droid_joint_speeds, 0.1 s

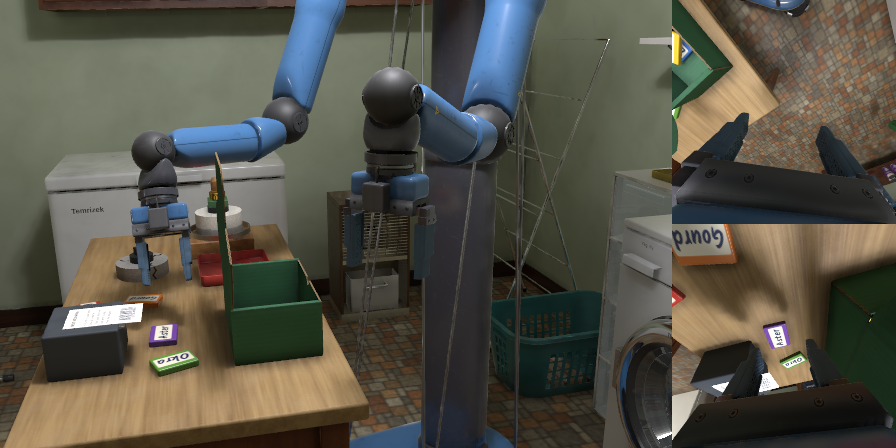R joints 7 18 75 21 -81 -54, 599 -197 945, 24 33 -91, -73 69 5, 60. L joints 2 21 92 -1 -108 1, 569 237 1043, 8 1 -100, -6 100 1, 94. Torso joints 838. Base. Camera 1320 716 1351, -77 -58 -27, -60 80 -2

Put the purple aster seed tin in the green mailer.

[-0.11, 0.14, -0.26, -0.05, 0.26, -0.04, 0.36, 0.00, -0.01, 0.02, 0.00, -0.01, 0.00, 0.00, 0.000, 0.000, 0.000, 0.00]
